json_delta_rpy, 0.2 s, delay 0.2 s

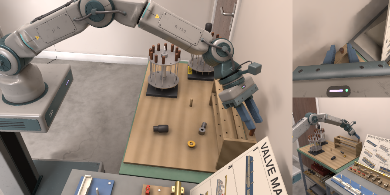R 837 -206 203, 50 -50 -71, -71 -70 0, 30. Camera 554 -733 691, -4 79 -61, 100 5 0

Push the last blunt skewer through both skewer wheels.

{"arm": {"position": {"x": 0.4, "y": 0.5, "z": -1.8}}}
